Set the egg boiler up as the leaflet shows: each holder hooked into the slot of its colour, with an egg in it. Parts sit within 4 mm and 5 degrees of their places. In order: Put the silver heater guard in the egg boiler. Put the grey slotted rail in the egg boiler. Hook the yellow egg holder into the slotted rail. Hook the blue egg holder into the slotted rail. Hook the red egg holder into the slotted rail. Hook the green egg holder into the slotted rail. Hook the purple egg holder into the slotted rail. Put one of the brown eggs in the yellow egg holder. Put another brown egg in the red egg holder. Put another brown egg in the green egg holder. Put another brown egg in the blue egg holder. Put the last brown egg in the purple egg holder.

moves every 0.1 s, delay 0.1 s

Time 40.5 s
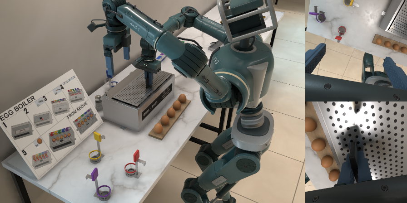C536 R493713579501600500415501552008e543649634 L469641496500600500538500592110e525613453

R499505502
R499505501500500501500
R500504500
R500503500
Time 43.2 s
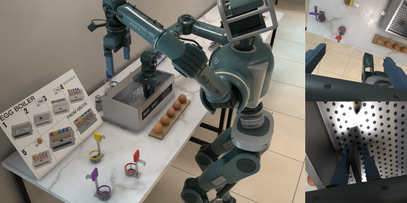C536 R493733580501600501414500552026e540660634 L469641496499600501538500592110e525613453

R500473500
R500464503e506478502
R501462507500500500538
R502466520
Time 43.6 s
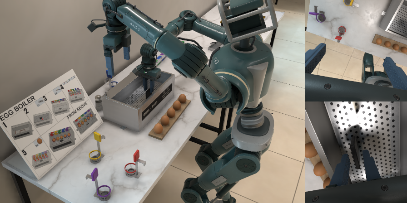C536 R493722580500600500415500552026e542655635 L469641496499600501538500592110e525613453

R502472533500499499500
R503480547
R505488557500499500500
R505492563501499500500
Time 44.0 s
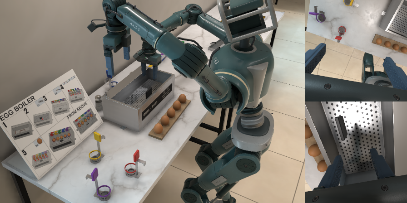C536 R494710599501600500414501551061e552649647 L469641496500600501538500592110e525613454

R505493564501499500500
R505495564500499500500
R505498563500499500500e528502522
R505504563501499500500
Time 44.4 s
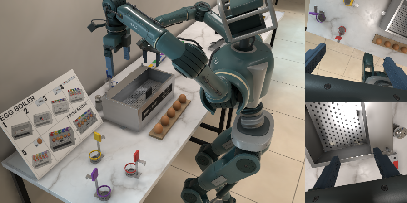C536 R497708626501600499413501549064e565651658 L469641496500600501538500592110e525613453

R505510562501499500500
R505516562
R504519561501499500500
R504520560501498500500
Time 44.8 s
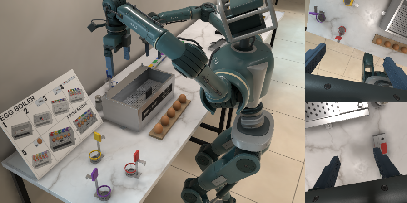C536 R499714653501600500412501548064e573656664 L469641496499600501538500592110e525613453

R505520560
R505521561
R505521561500499500500
R505524558
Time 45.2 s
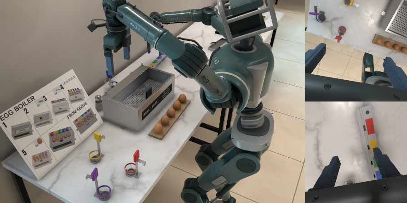C536 R502723679502600499412502547064e575662666 L469641496499600501538500592110e525613453

R504527552501499500500
R503531541
R501531529501499501500
R500525517
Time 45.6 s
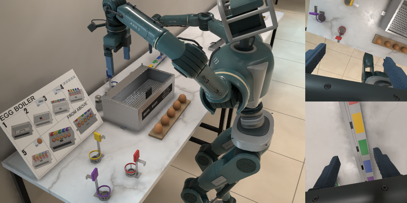C536 R504735697502600499411502546064e570670664 L469641496499600501538500592110e525613453

R500516508
R500507502
R499502500
hold
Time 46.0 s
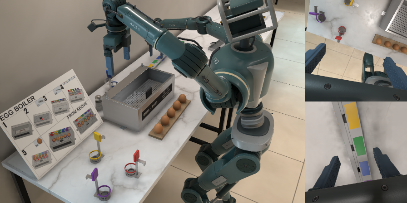C536 R504739699501600499411501545064e568673663 L469641496499600501538500592110e525613453

hold
R500510499
R499521498
R499526497
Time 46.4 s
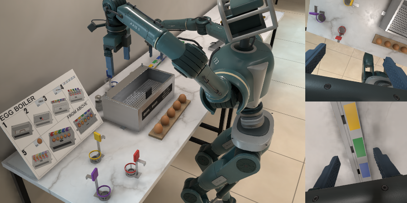C536 R504742698501600500411501545064e568673663 L469641496499600501538500592110e525613454

R499523498
R500517500
R500511500
R500505500
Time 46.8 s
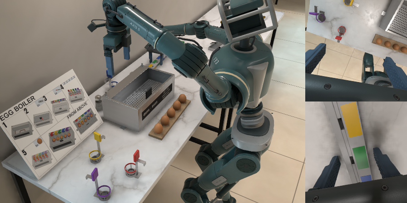C536 R503751698501600500411501545064e566679661 L469641496499600500538500592110e525613454

hold
R500501500500500500460
R500501500500500500460
R500501500500500500460
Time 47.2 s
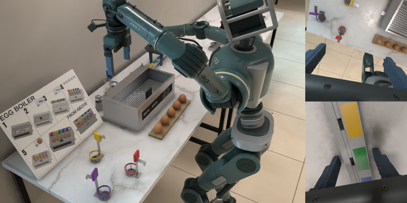C536 R504752698501600500411501545057e566679661 L469641496499600501538500592110e525613454

R500501500500500500460
R500501500500500500460
R500501500500500500490
R500501500500500500490
R500501500500500500490
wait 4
R499486498
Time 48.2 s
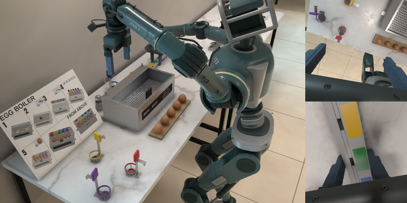C536 R504752698501600500411501545042e566679661 L469641496499600501538500592110e525613453

R498469495e506478506
R496453492
R494447487
R493445482
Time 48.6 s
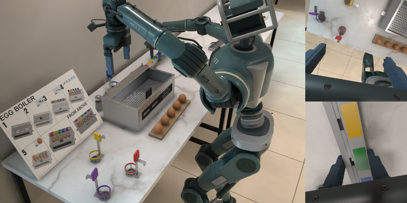C536 R503741696501600500411501545042e568672663 L469641496500600500538500592110e525613453

R491446477
R489449472
R487454467500501500500
R485465460
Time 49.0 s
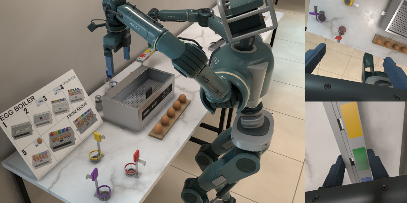C536 R498716685501600500411501546042e569659663 L469641496500600500538500592110e525613453

R483475454499501500500
R481486449499501500500
R480493446
R480498444500501500500
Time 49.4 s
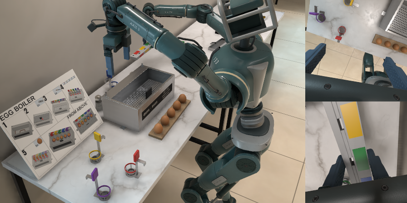C536 R492707668501600500412501547042e566655660 L469641496500600500538500592110e525613453

R479499444e478492481
R479499444499501500500e475494478
R479498444499501500500e475497476
R479499444500501500500e474498473
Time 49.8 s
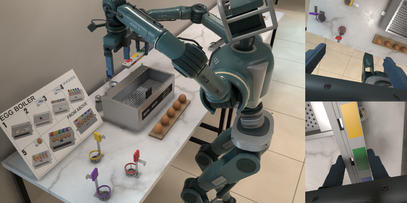C536 R482707641502600500413501549042e554653650 L468641496499600500538500592110e525613454

R479499443500501500500
R479499443
R480499444500501501500
R481501447500501501500
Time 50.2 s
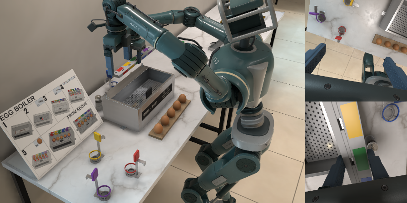C536 R472707617502600500414501550042e543653636 L468641496499600500538500592110e525613453

R482502452500501500500
R486506462500501500500
R490509473
R495509486
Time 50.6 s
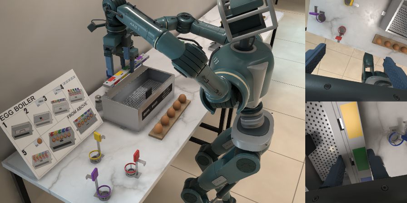C536 R466708600501600501414501552042e536654624 L468641496499600500538500592110e525613453

R498507495
hold
R500501500
hold
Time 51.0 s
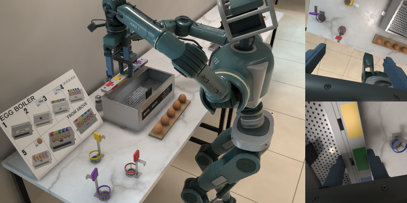C536 R464711596501600501414500552042e535656621 L469641496499600500538500592110e525613453

hold
R500501500
R501503500
R501505500500501500500
R500505500
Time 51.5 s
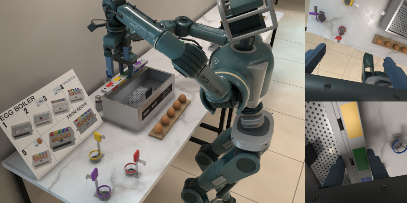C536 R464713596501600501415500552042e535657621 L469641496500600501538500592110e525613453

R500505500
R500505500
R500505501
R500505500
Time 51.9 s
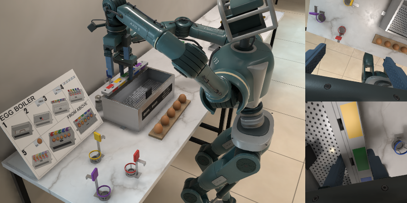C536 R464715596501600500415501552042e535658621 L469641496499600501538500592110e525613453

R500505500
R500505500
R500504501
R500503501
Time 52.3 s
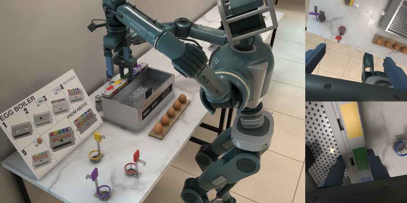C536 R464717596501600501415501552042e534659622 L469641496499600501538500592110e525613453

R500502500
hold
hold
hold
R499500500499500500512
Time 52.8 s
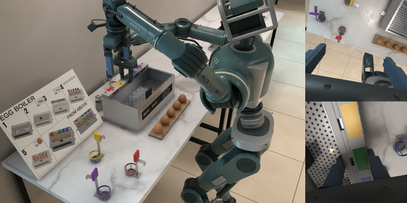C536 R465718596501600501415500552042e534660621 L469641496499600501538500592110e525613453

hold
hold
hold
hold
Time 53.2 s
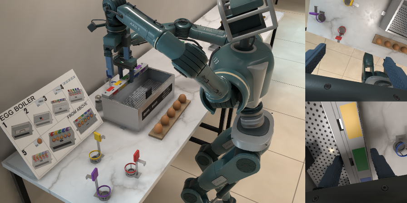C536 R464718596501600500415501552054e534660621 L469641496499600501538500592110e525613453

hold
R503489501
R508477503500500500526
R518473508
R530478512
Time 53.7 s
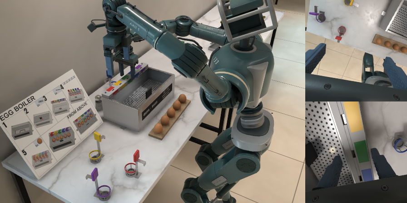C536 R468711597501600500415501552065e537655626 L469641496500600501538500592110e525613453

R542484518e528479543
R551488521
R556490522
R557491523
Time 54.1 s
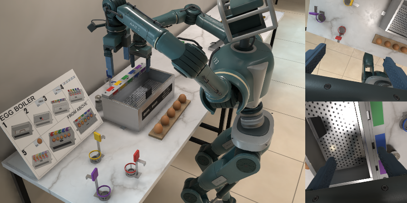C536 R488705606500600500415500552080e552647645 L469641496500600501538500592110e525613453

R557492523
R556492523
R552493521
R545494518
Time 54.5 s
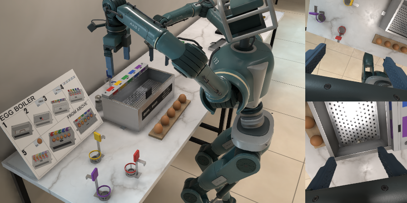C536 R512702615500600500415500552080e571646660 L469641496500600501538500592110e525613453

R533496513
R521497509
R510498504
hold
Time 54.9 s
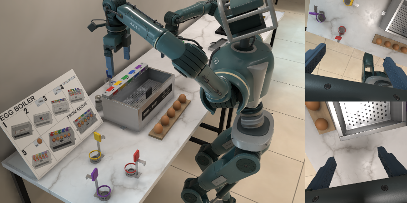C536 R522700619501600500415501552080e580647665 L469641496500600501538500592110e525613453

hold
hold
R500501501
L501500498
L503501496500500499500
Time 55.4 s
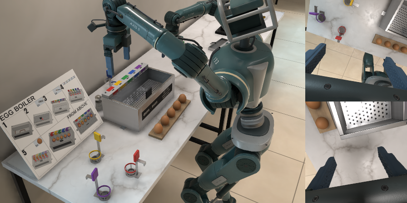C536 R522700619501600500415501552080e580647665 L469641496499600501538500592110e525613453

L505502493501500498500e505500495
L507503490501500498500e508500493
Re501496499 L509503487502500497500e509501491
L512504484502500496500e511502489
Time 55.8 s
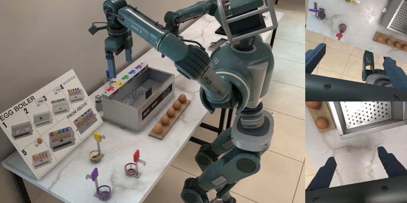C536 R522701619502600500415501552080e580647665 L471642492502600502538498592110e527613451

L514505482503501495500e513502487
L516507481504501495500e514504484
L518509481505501494500e515505483
L520511479505501493500e516507482
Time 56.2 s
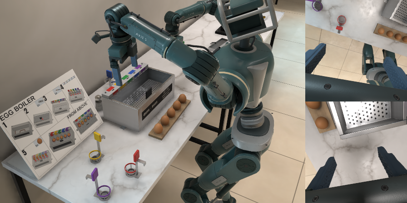C536 R522700619502600500415501552080e581646665 L478645484510599508539489592110e534615444

L522512479507501493500e517509480
L522514479508501493500e519512479
L521516480509500494500e518515479
L519518481510499495500e518518478
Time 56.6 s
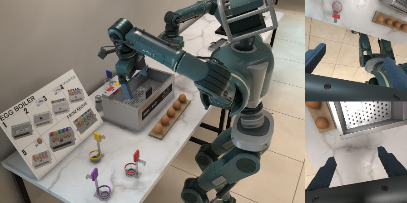C536 R522701619502600500415501552080e581646665 L487651474520596519538475589110e542621434

L515519481510498496500e516521478
L510521481509496498500e514524478
L504523483508493499500e512528479
L498525485507491501500e509530480
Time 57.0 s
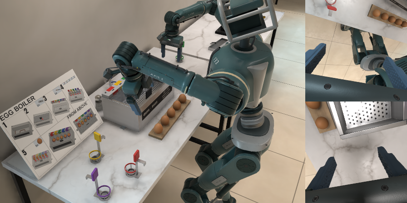C536 R522700619501600500415501552080e581646665 L492660466521592534531461587110e548631425

L492526487506490502500e506533482
L487527490505489503500e502534484
L484528494504489503500e498535487
L481527500504490504500e493534490
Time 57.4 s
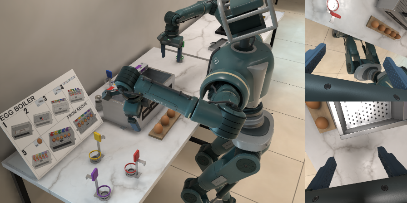C536 R522700619501600500415501552080e581646665 L487671462511589545519454587110e549646418

L479526506504492504500e489533493
L478525511504494504500e485532496
L477523516503495504500e482529499
L477521522502498503500e478526502
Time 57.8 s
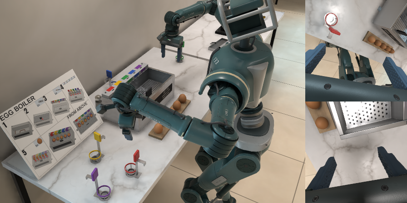C536 R522700619501600500415501552080e581646665 L479681465503586550513450586110e546656416

L478519526502501503500e474524504
L479518530501503502500e471520508
L482516532500506501500
R500500500 L484516533498509501500
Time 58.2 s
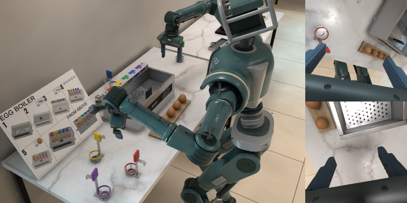C536 R522700619501600500415501552080e581646665 L469690478502585552518449584110e531668419

Re500500500 L486514533496511501500e467504517
L488512532495511501500e469498519
Re500500500 L489509532493512502500e469491520
L491508528491512502500e472489521
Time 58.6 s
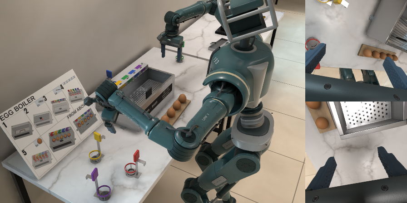C536 R522700619501600500415501552080e581646665 L464695490508588546530453583110e521669425

L492504521491510502500e475485521
L492502518490509503500e480483519
L491500514490508504500e482482519
L492498511489507504500e486479518
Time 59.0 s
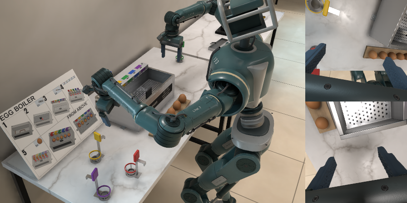C536 R522700619502600500415501552080e581646665 L460697500511595530545469583110e509661436

L492496508489506504500e489480516
L492494505490505505500e491480515
L493494503491505504500e494481513
L493494500491504504500e496482512
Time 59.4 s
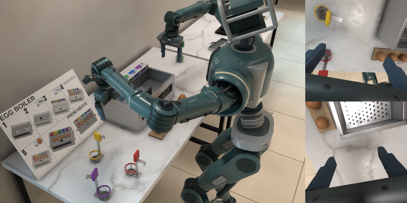C536 R522700619501600500415501552080e581646665 L457695503506599515554484583110e505652442

L493494499492502504500e497483511
L494493499493502504500e498486509
L495494498494501503500e499489507
L496495498495501502500e500491505
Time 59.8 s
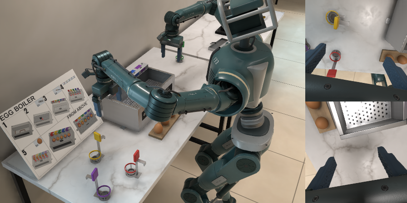C536 R522700619501600500415501552080e581646665 L454692502502600504557496582110e504646446

L497496498497501502500e500494503
Le500496502
L500500500499500501500
hold
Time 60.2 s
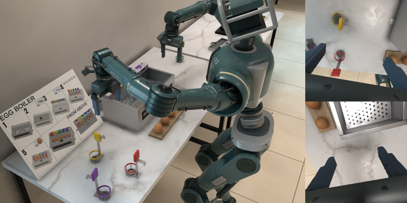C536 R522700619502600500415501552080e581646665 L453691502499600500558500582110e504644447

L500500500
hold
L499501500500500499460
L492511496500500499460
L483525491500500500460
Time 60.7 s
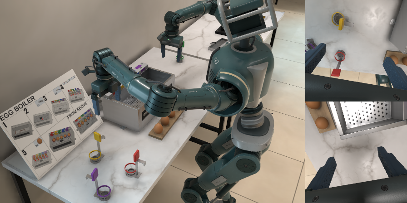C536 R522700619501600500415501552080e581646665 L453691502500600500558500582110e504644447

L477535488
L476538488
L480535490501500500460
L484529492500500500460e495508504
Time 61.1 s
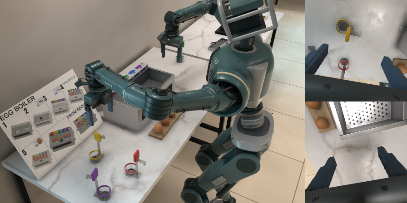C536 R522700619501600500415501552080e581646665 L445704497500600500557500582097e501650448

L490520495500500500460
L495512498500500501460
L499506500500500501462
L500502500
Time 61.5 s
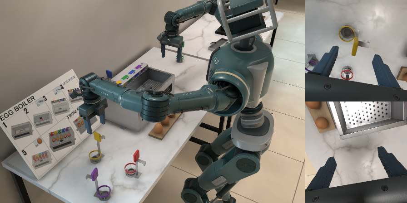C536 R522700619501600500415501552080e581646665 L440714495500600500557500582061e499653450

hold
hold
L500508499500499500500
L500517499
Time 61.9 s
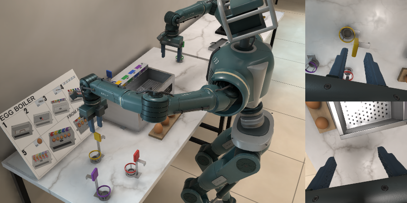C536 R522700619502600500415501552080e581646665 L440714495500600500557500582032e499653450

L500523499501499499500
L500523499
L500520499500499500500
L500517500
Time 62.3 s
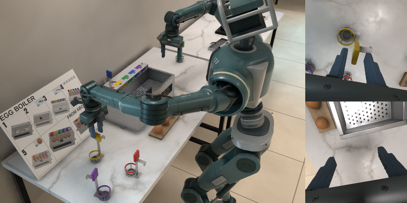C536 R522700619501600500415501552080e581646665 L440724494500600501556499583032e498657450

L500513500
L500508500
hold
hold
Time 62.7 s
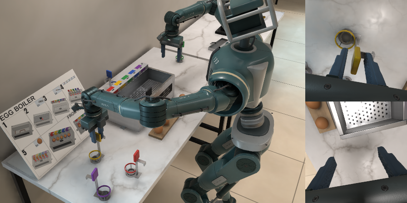C536 R522700619501600500415501552080e581646665 L440728494500600501555499583032e498658450

L500500500500500500468
hold
hold
hold
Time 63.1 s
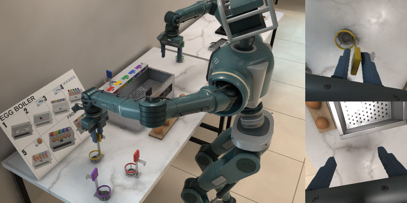C536 R522700619501600500415501552080e581646665 L440729494500600501555499583018e498658450

hold
hold
hold
hold
L501485502500499500500e501491501
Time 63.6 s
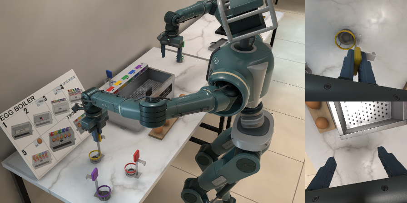C536 R522700619501600500415501552080e581646665 L440729494500600501555499583009e498658450

L502468505500497500500e503484501
L504456510500494500500
L505453516500491500500
L508454524500486500500
